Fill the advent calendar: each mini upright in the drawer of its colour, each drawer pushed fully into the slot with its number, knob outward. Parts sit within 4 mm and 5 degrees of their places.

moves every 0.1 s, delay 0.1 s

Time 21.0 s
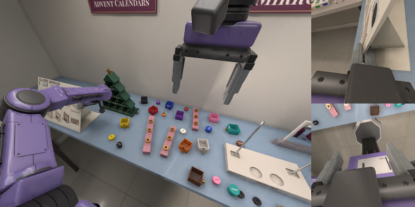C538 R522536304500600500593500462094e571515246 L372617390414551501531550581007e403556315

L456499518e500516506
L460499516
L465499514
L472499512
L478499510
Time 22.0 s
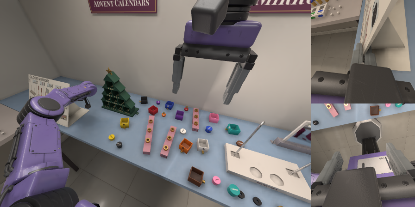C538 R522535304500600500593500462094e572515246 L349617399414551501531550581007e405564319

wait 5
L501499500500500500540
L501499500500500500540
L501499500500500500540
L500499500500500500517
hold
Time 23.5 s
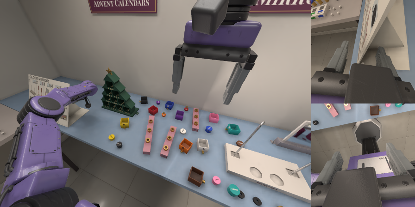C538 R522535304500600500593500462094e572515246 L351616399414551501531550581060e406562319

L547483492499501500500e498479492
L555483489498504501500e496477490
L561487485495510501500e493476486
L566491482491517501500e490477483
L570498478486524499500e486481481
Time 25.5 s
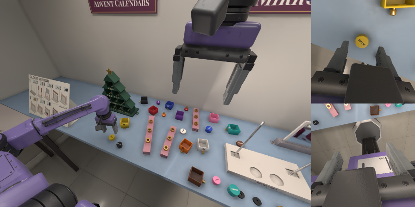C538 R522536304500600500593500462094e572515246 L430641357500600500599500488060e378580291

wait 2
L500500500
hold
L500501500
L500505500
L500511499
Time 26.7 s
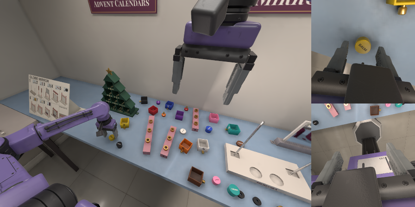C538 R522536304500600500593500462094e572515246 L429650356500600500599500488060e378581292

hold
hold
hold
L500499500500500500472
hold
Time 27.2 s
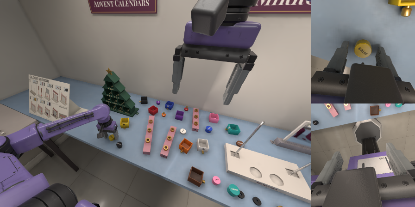C538 R522536304500600500593500462094e572515246 L429652356500600500599500488055e378581292

hold
hold
hold
L500494500
L501488501
L504481506500498499500
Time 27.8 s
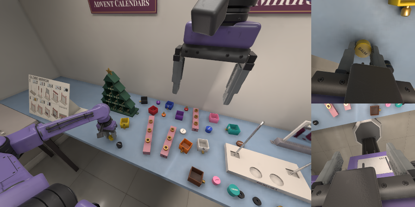C538 R522536304500600500593500462094e572515246 L429650357500600500599500488034e378581291

L507476512500496500500
L513470525500493500500
L519467537500491500500
L525469548500490500500
L529476554500490500500
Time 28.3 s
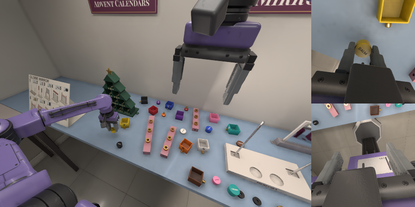C538 R522536304500600500593500462094e572515246 L434639367500600500600500497034e387563302

L529487552500490500500
L526497545500491499500
L518504530501493499500
L511506517501495499500
L504505507
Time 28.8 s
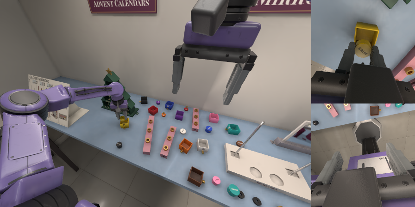C538 R522536304500600500593500462094e571515245 L444636384500600499600500509034e404554315

hold
hold
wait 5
L499500500
hold
hold
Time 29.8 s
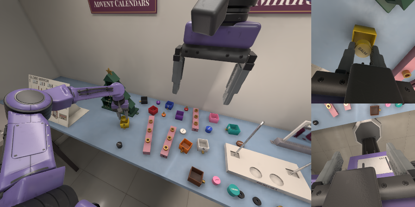C538 R522536304500600500593500462094e572515246 L444637385501600500599499510034e405555316

L500504499
L500508499e499506502
L500513499
L500515500
L500514500
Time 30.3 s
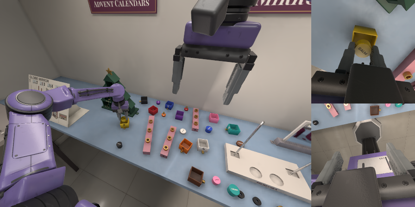C538 R522536304500600500593500462094e572515246 L444640384500600500599500510034e405556316

L500510500
hold
hold
hold
L500500500500500500537
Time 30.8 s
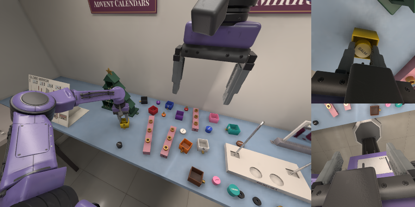C538 R522536304500600500593500462094e572515246 L444643384500600500599500510034e405557317

hold
hold
hold
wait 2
L500500500502500501500
L500500500504500501500
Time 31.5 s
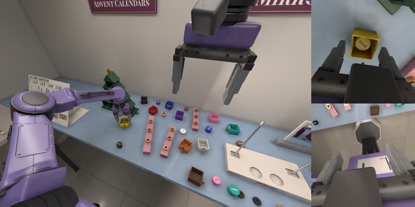C538 R522536304500600500593500462094e572515246 L444643385500600500599500510071e405557317

L501502498508500501500
L500503497512500501500
L501504495517501502500
L501504494519501502500e478501483
L502504493520501502500e477503482
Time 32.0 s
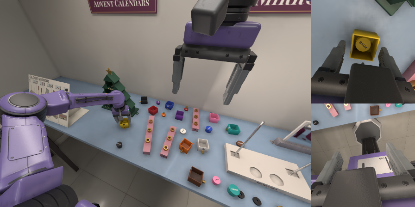C538 R522536304500600500593500462094e572515246 L444645383498598518600501510071e399556312

L502503493520500502500
L502503493519500501500
L502503494517500501500
L501504495513500501500
L501506497509501501500
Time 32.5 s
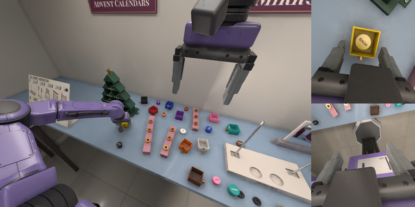C538 R522536304500600500593500462094e572515246 L444646381496590542600500510071e392558306

L500507499
L500509500503500500500
L500507500501500500500
hold
hold
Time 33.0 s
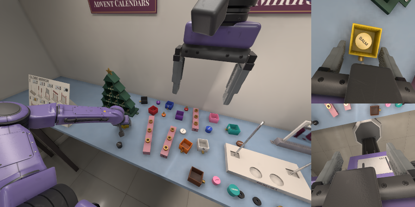C538 R522536304500600500593500462094e572515246 L444649380496588547600500509071e392559306

hold
L500500500500500500479
hold
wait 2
L500499500
L500496500
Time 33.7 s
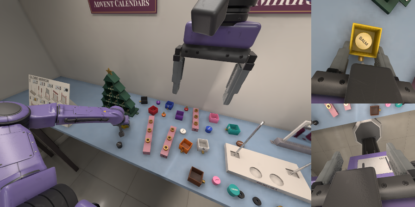C538 R522536304500600500593500462094e572515246 L444649380496588547600500509053e392559307

L500493500
L500490500
L498487502500502500500
L493485507500504500500
L488485512500506500500
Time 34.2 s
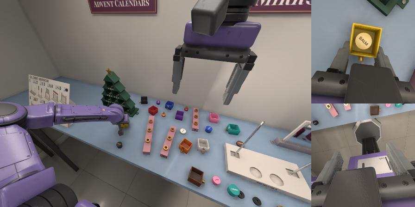C538 R522536304500600500593500462094e572515246 L444645381497588547600500507053e390559305

L483485516500507500500e489509490
L481486518500507500500e489510490
L481486519500506500500e490510491
L481487518501506500500
L482487517501506500500
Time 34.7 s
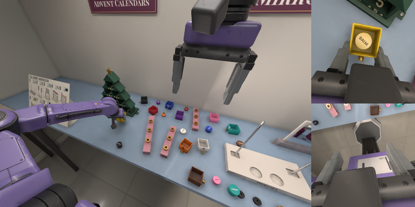C538 R522536304500600500593500462094e572515246 L436639388501588547600500498053e386563301

L482488516501506501500
L482489515500506501500
L482489515500506500500
L483490514500506500500
L483492513500506500500
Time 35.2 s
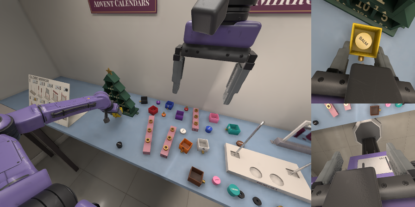C538 R522536304500600500593500462094e572515246 L429635395505588547599500489053e384565299

L483494512500506500500
L482496511500506500500
L482498510500506500500
L482500509501505500500
L482502509501505500500
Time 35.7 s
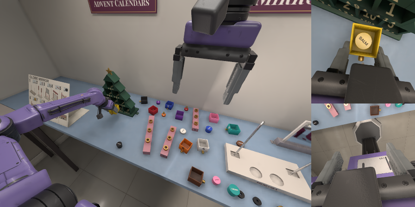C538 R522536304500600500593500462094e572515246 L421633399509588546598500480053e384567299

L482503508500504500500
L483505508500504500500
L484507508500504500500
L485508507
L485508506500503501500
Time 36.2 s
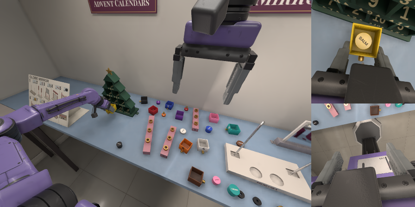C538 R522536304500600500593500462094e572515246 L414636403512588545597500474053e384568300

L486507506500503501500
L487507506501503500500
L488508506500504500500
L489508506500504500500
L490507505500504500500
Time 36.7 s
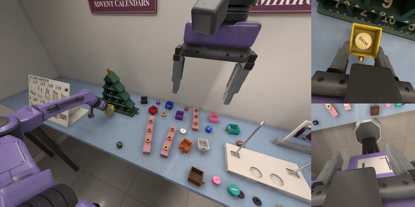C538 R522536304500600500593500462094e572515246 L409639405514588545595500470053e385568301

L492506505500504500500
L494505505501505500500
L497503505501505500500
L500502505500504500500
L501501505
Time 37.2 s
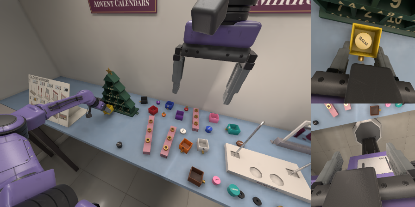C538 R522536304500600500593500462094e572515246 L406641407517588544593500463053e387568304

L502500504500501500500
hold
L501499501
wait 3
L501500501
L501500503
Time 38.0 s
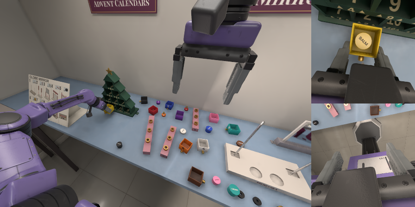C538 R522536304500600500593500462094e572515246 L407641409518588544593500463053e388568305

L502500505
L503500506
L504499507
L504499507
L503499507
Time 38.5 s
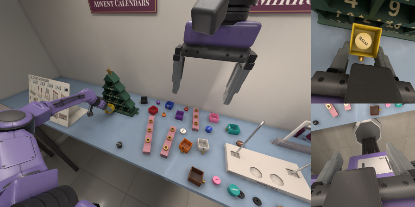C538 R522536304500600500593500462094e572515246 L408641411518588544593500463053e391567308

L503499506
L503500506
L503500507
L503500507
L503499507
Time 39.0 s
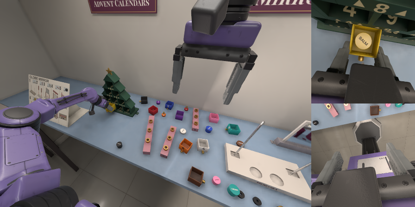C538 R522536304500600500593500462094e572515246 L409641414518588544593500463053e394567310

L503500506
L503499507
L503499507
L503500507
L503499507
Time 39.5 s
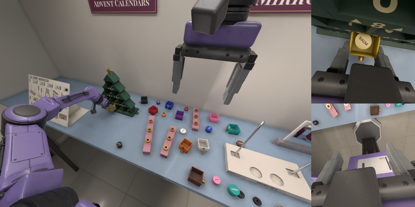C538 R522536304500600500593500462094e572515246 L410641417518588544593500463053e396567313

L503500507
L503499506
L503500504
hold
hold
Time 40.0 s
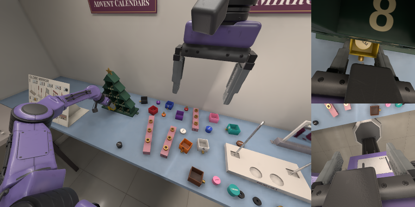C538 R522536304500600500593500462094e572515246 L411641419517588544593500463053e399567315

hold
L500499500500500500511
hold
L500500500
L498502495
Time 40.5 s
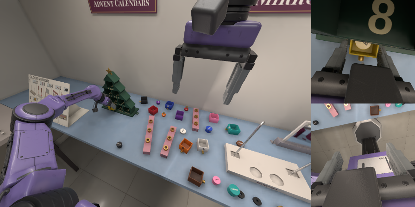C538 R522536304500600500593500462094e572515246 L411641419518588544593500463064e399567315

L495504489
L492506483
L491506480
L493505483
hold
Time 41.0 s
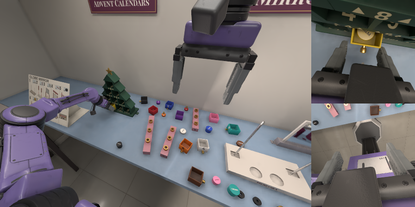C538 R522536304500600500593500462094e572515246 L409643413517588544593500463064e393567310

L499502496
L500501499
hold
hold
L500499500500500500466
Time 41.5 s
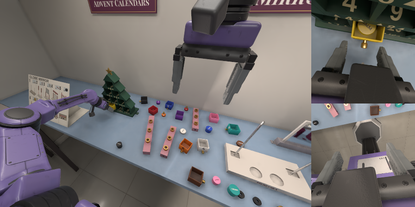C538 R522536304500600500593500462094e572515246 L408644412518588544593500463064e392567309

hold
hold
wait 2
L501500503
L503500506
L504500509
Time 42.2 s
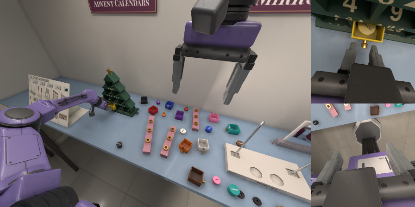C538 R522535304500600500593500462094e572515246 L409644413518588544593500463030e393567310

L504500510
L505500510
L505500510
L504500510
L505499511
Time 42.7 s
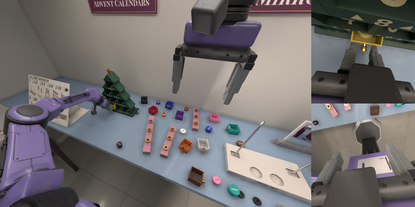C538 R522536304500600500593500462094e572515246 L410644417518588544593500463030e398567314

L504500509
L503500506
L502500503
L500499501
L498499496
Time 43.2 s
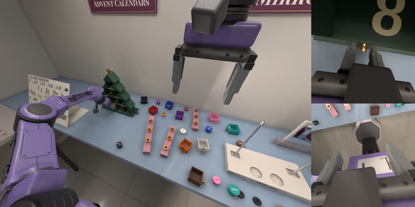C538 R522536304500600500593500462094e571515246 L412644420518588544593500463030e400568316

L496499491
L494500486
L494500484
L495500488
L498500493
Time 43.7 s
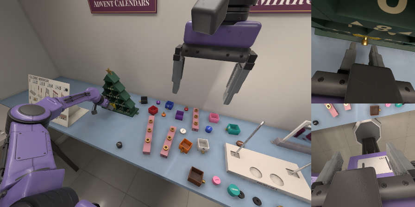C538 R522536304500600500593500462094e572515246 L410644416517588544593500463030e395567312

hold
hold
hold
L499500499500500500534
L497499495e493503494
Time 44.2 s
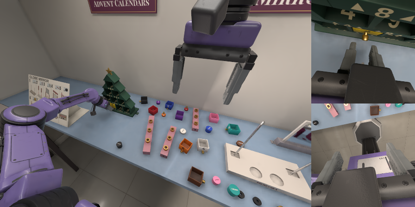C538 R522536304500600500593500462094e571515246 L409644415517588544593500463031e395567312

L497499491
L500497489498498500500
L506495488497495501500
L517489487496492501500
L528484484495489502500
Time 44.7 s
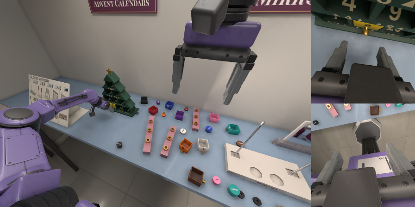C538 R522536304500600500593500462094e572515246 L410643411516589542594500466064e392566309

L539479481494487502500
L547477478493486502500
L553477476493486502500e518467503
L557479475493486501500e524467506
L560482475493486501500e530467508
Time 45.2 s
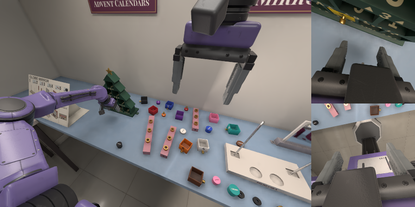C538 R522536304500600500593500462094e571515246 L427634403506593537599500483064e397553309

L562485476493486500500e537468511
L564490476493486500500e541471512
L565494477493487500500e545476513
L566498478493487500500e548481514
L566501479494488499500e550485513
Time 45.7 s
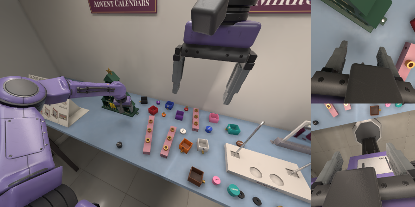C538 R522536304500600500593500462094e571515246 L453629393499596528600500503064e415541314

L567503480494488499500e551490513
L567505480494488499500e552494512
L567506481494488499500e552499511
L567507481494488498500e552503509
L568508481494488498500e552506507
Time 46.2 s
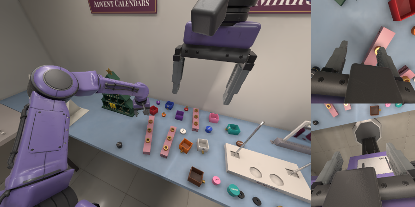C538 R522536304500600500593500462094e572515246 L481631385495598519598501521064e436539319

L568508481494487498500e552510506
L568507481495487498500e551513504
L568507481495486497500
L568506481495486497500
L567506481494486496500
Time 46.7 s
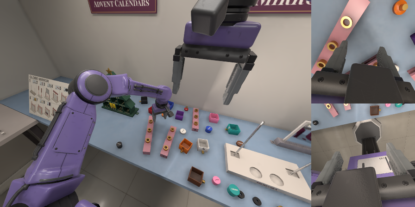C538 R522536304500600500593500462094e571515246 L509634378495599510592501540064e458544321

L567507481494486496500
L565509481494486496500
L559512483495487497500
L549514486496489497500e533533495
L533515491
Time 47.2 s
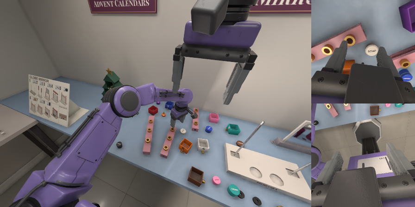C538 R522536304500600500593500462094e571515246 L536638370498600501582501557064e477556318

L519515495499496498500
L508511498
hold
hold
hold
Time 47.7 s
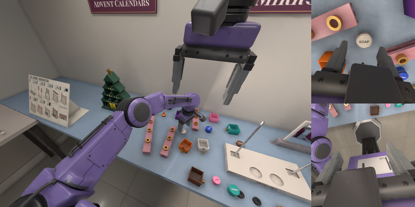C538 R522536304500600500593500462094e572515246 L543643368500600500579500561064e481561318

hold
L500505501
L500511501
L500520502
L500525502
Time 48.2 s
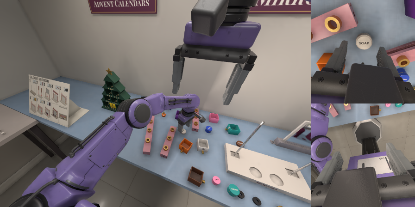C538 R522536304500600500593500462094e572515246 L543646369500600500579500561064e481564318

L500523501
L500518501
L500510500
hold
hold
